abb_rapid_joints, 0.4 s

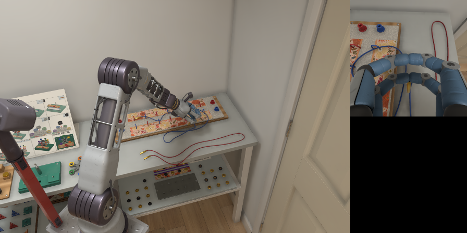R joints -9 36 107 97 -33 31, 962 -32 104, 53 -47 -71, -65 -76 2, 0, tips 18 -5 132, 18 5 132, -18 7 132, -18 -6 132. Torso joints 376. Camera -12 -548 1082, 62 41 -66, 51 -86 -5
MoveAbsJ [-9.0,35.8,106.9,97.2,-33.2,30.5], vmax, fine, tool0;
g_MoveTo 0.0;
Set_thumb [18.4,-4.8,131.6];
Set_index [18.4,5.4,132.1];
Set_middle [-18.4,6.5,131.9];
Set_ring [-18.4,-5.7,131.5];
Set_torso [375.9];

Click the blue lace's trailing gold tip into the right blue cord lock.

MoveAbsJ [-3.0,43.0,93.0,100.2,-32.5,21.6], vmax, fine, tool0;
g_MoveTo 0.3;
Set_thumb [18.4,17.2,111.6];
Set_index [18.4,-27.7,100.1];
Set_middle [-18.4,-26.3,100.7];
Set_ring [-18.4,26.2,100.5];
